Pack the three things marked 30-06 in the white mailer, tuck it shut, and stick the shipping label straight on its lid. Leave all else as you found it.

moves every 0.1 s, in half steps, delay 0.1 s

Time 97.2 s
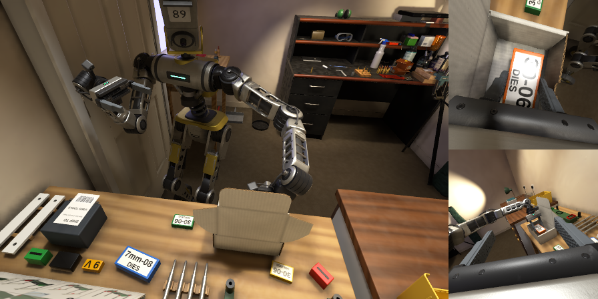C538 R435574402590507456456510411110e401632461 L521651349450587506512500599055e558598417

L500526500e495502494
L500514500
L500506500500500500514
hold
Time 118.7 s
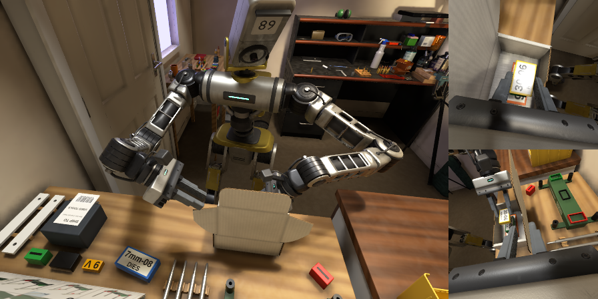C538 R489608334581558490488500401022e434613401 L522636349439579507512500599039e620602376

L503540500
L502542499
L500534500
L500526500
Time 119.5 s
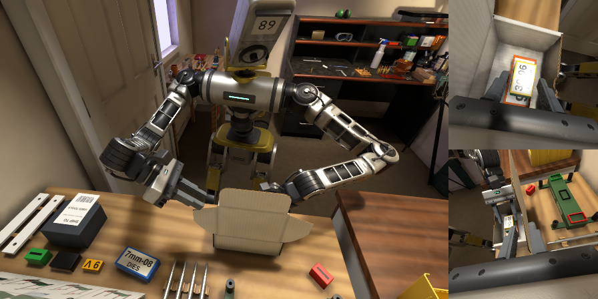C538 R489608334581558490488500401022e434613401 L522647349439579507512500599054e620606378

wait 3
L504476499
L513452500
L533428500501500504500
L552418503502500506500
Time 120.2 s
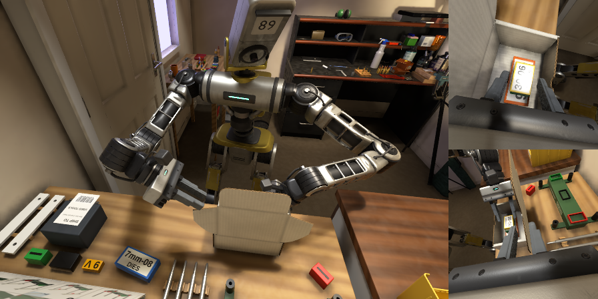C538 R489608334581558490488500401022e434613401 L524640349439579507512500599054e623602379

L570420496502500509500
L581430488501500512460
L591444471501500512500
L592458455501500512500
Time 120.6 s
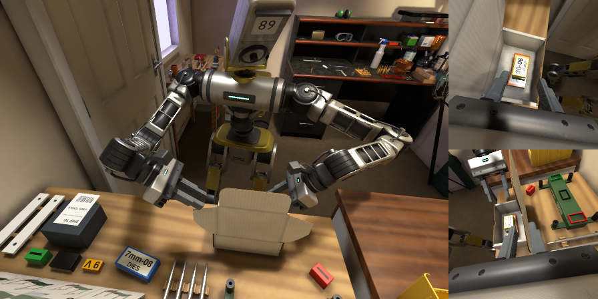C538 R489608334581558490488500401022e434613401 L537626349434575508512500599043e632595386

L590468443501500512500
L590476436501500512500
L586482431501500512500
L575488427503500513500
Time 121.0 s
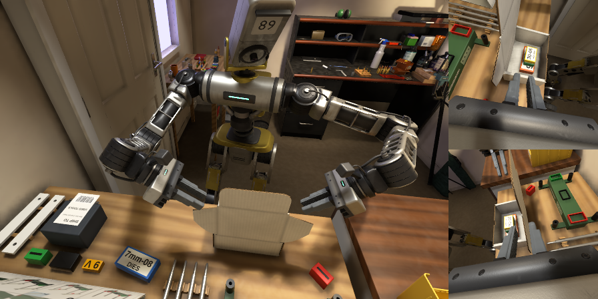C538 R489608334581558490488500401022e434613401 L560617336427568508511500599014e636591392

L534506423504500515500
L490524425502500516500e455532444
L461532442501500512500e457524450
L454526467500500507500e467520467
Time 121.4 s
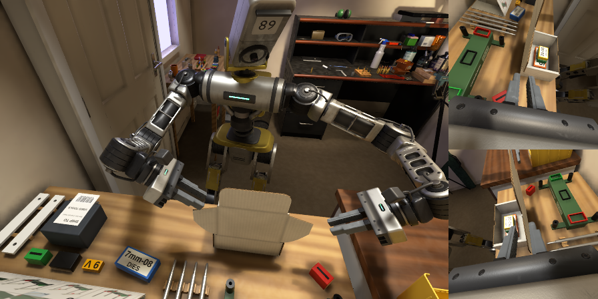C538 R489608334581558490488500401022e434613401 L566618322420560509512500599014e631596385

L470514488
L488508497
hold
hold
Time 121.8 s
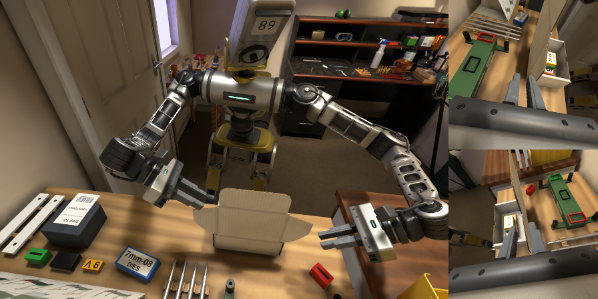C538 R489608334581558490488500401022e434613401 L560622317419557510512500599014e626598380

R523516497
R545534496
R556542495 L500500500
R551538494
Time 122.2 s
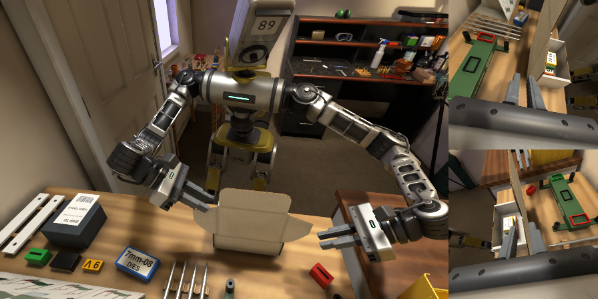C538 R494611334581558490488500401022e436615400 L559622317419557510512500599014e626598380

R539528495
R526520498 L497500502
R513510497 L484508512
R506506498500500500478 L473518524
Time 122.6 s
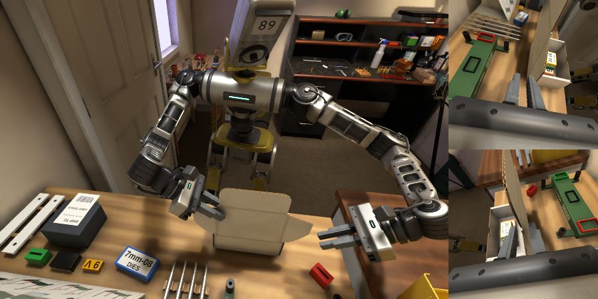C538 R503618333581558490488500401022e441618400 L559622318419557509511500599014e627598381

L478518530
L492512532500500500508
L496508531
L489510531500502500515
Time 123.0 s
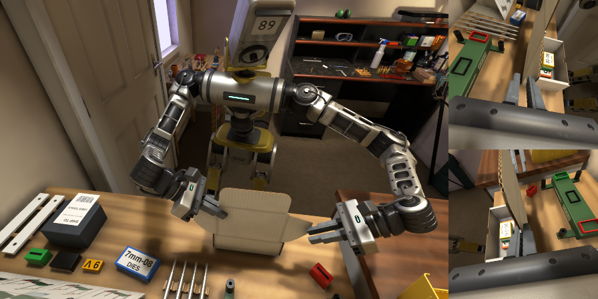C538 R503618332581558490488500401002e441618400 L555625324419557509511500599021e630598385

R500500500 L479510529
L468510524500500500509
L457508520
L449506516
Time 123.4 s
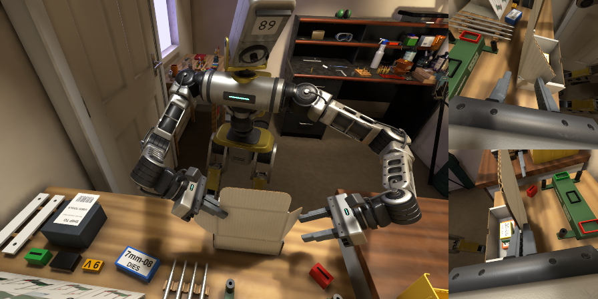C538 R504618333581558491489500401002e441618400 L551627329419557510512500599044e631598387

L446506511
L448504507500500500492
L452502504
L460498498500500500472
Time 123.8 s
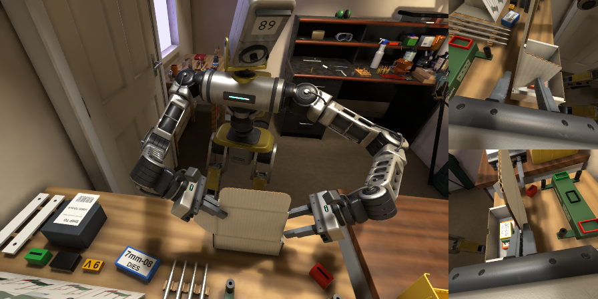C538 R503618332581558490488500401002e441618400 L540628332419557510512500599037e628601383

L476500488
L486500488500500500493
L494500489
L494500495
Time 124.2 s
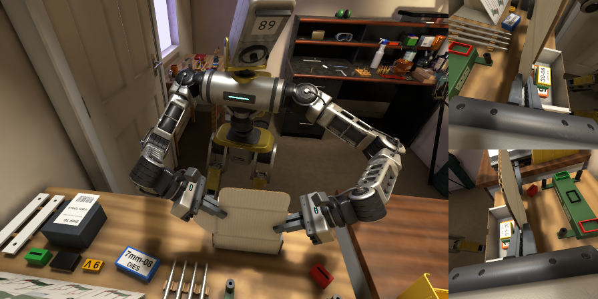C538 R503618332581558491489500401002e441618400 L535628330419558510512500599006e625602380

hold
hold
hold
R506500501500500500524
hold
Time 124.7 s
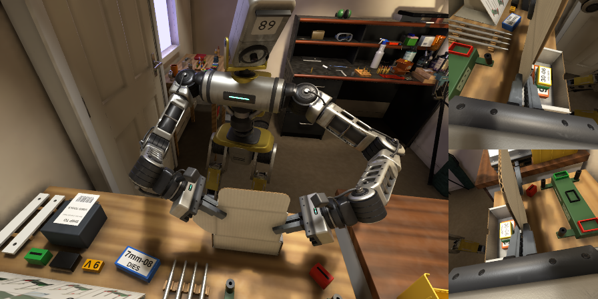C538 R503618332581558490488500401002e441618400 L535628329419558510512500599006e625602380

hold
hold
R478498501
R442492507500498500500
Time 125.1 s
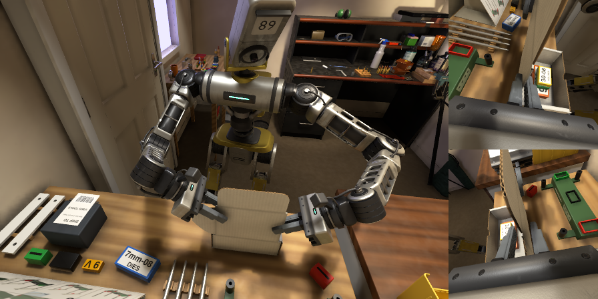C538 R504618333581558491488500401026e441618400 L535628329419558510512500599006e624603380

R410482511500498500496
R398470515
R408476505500500500491
R431496485
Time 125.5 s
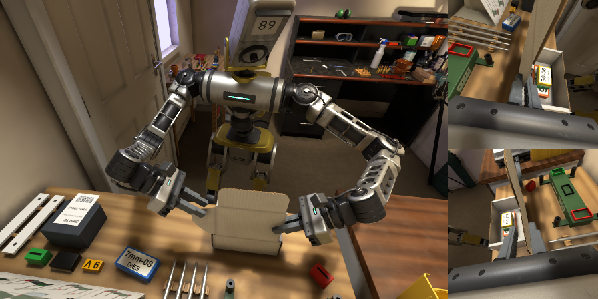C538 R485613335581558491489500401013e432615403 L535628329419558510512500599006e624603380

R457520467
R480540460
R504550472500500500500
R529548495
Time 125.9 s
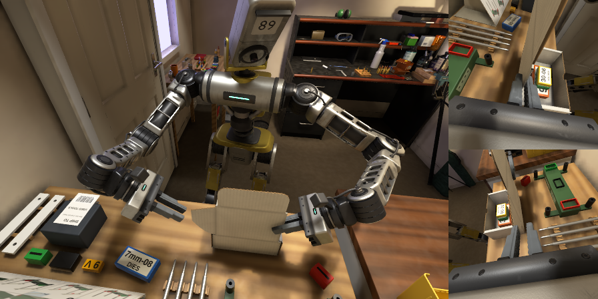C538 R477619328581557491489500401014e433613401 L535628329419558510512500599006e624603380

R535536516
R524520527
R512510529500500500508
R514508527
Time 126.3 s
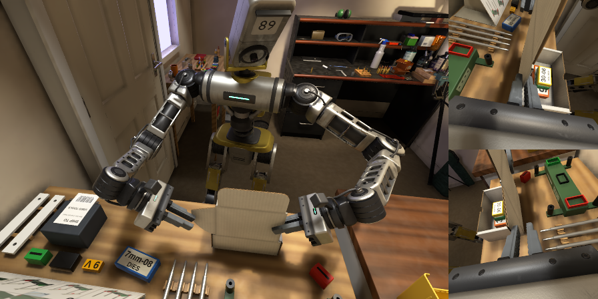C538 R482625332581557491489500401014e433619405 L535628329419558510512500599006e624603380

R522510526500500500514
R533510520
R543510513500500500508
R550508507
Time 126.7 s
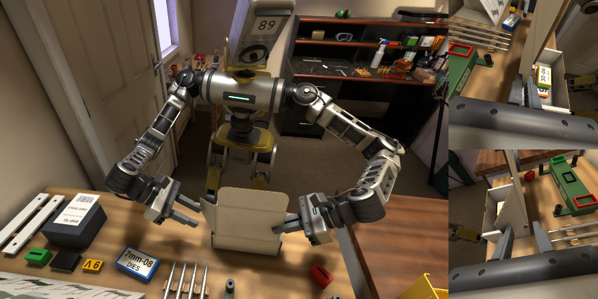C538 R486627336581557491489500401036e433623407 L535628330419558510512500599006e624603380

R554506501
R553504497
R550502492500500500493
R544500492
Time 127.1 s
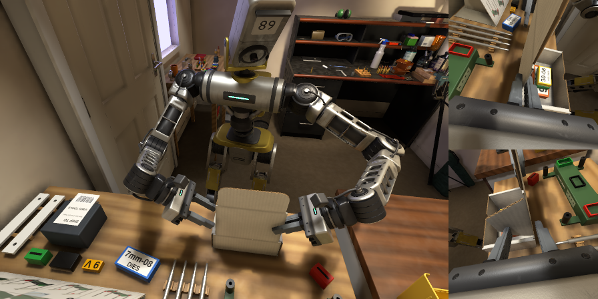C538 R498628337581557491489500401044e439625406 L535628329419558510512500599006e624603380

R532500486500500500475
R514500482
R506500488500498500494
R504502492
